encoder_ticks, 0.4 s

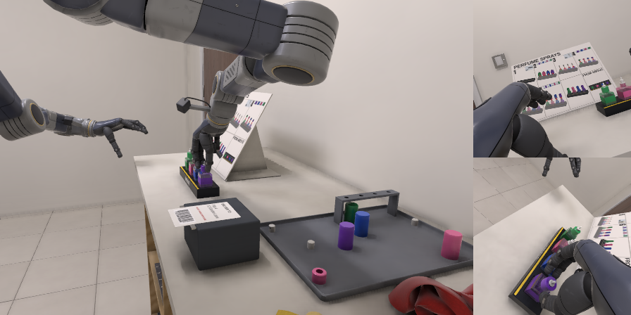R joints 60 73 -107 97 82 -41 -19, 473 -164 921, 0 0 -100, 60 80 -1, 27, tips 15 26 124, 24 68 125, 6 69 126, -9 39 64, -22 39 57. L joints 16 43 25 35 65 -91 -84, 604 199 929, 16 -73 -66, -57 48 -66, 96, tips 15 12 123, 21 -106 124, 4 -106 125, -13 -107 122, -28 -104 102. Torso joints 655. Base. Camera -263 -584 1149, 89 39 -24, 41 -91 1
2733,2884,836,3147,2985,1586,1837,27,15,26,124,24,68,125,6,69,126,-9,39,64,-22,39,57,2233,2536,2335,2446,2785,1017,1089,96,15,12,123,21,-106,124,4,-106,125,-13,-107,122,-28,-104,102,655,0,0,2048

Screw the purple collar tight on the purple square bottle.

2630,2828,971,2939,3242,1293,1230,27,15,26,124,24,67,125,6,69,126,-9,40,65,-21,39,60,2233,2537,2335,2443,2785,1018,1086,96,15,12,123,21,-106,124,4,-106,125,-13,-107,122,-28,-104,102,655,0,0,2048
